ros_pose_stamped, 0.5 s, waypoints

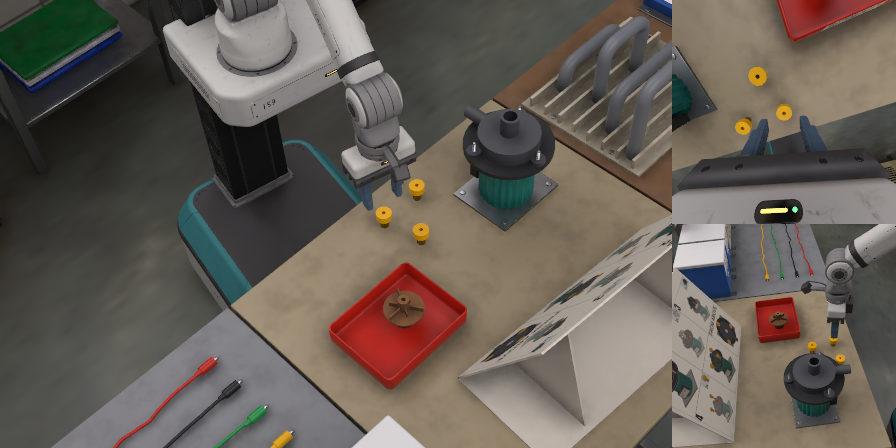R 583 -39 81, 0 0 -100, -8 -100 0, 44. Camera 1514 -575 1368, -56 27 -78, 53 84 -9
pose: {position: {x: 0.5834, y: -0.0389, z: 0.0805}, orientation: {x: -0.999, y: 0.038, z: 0.001, w: 0.001}}
gripper: {position: 0.0445}

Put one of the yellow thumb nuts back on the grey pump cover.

pose: {position: {x: 0.5830, y: -0.0380, z: 0.0369}, orientation: {x: -0.999, y: 0.038, z: 0.001, w: 0.000}}
